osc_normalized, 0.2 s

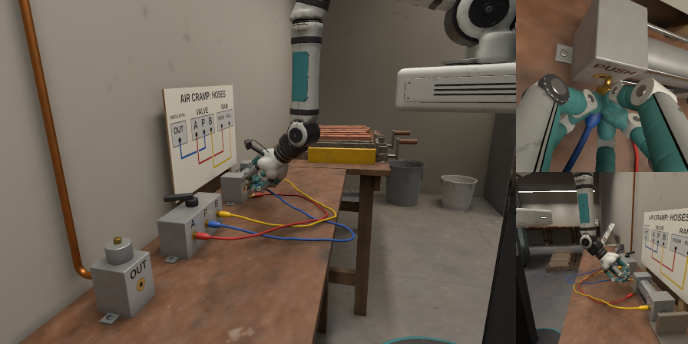R 603 105 69, 73 -4 -68, -27 -94 -23, 5, tips 0 -10 139, 7 -3 137, 5 7 138, -4 13 141, -11 -11 141. Base. Camera -12 891 380, 58 -77 -27, -80 -60 -4

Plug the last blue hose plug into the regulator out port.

[-0.139, 0.124, 0.035, -0.001, 0.002, 0.023, 0.83, 0.000, 0.000, 0.000, 0.000, 0.000, 0.000, 0.000, 0.000, 0.000, 0.000, 0.000, 0.000, 0.000, 0.000, 0.000, 0.000, 0.000, 0.000]
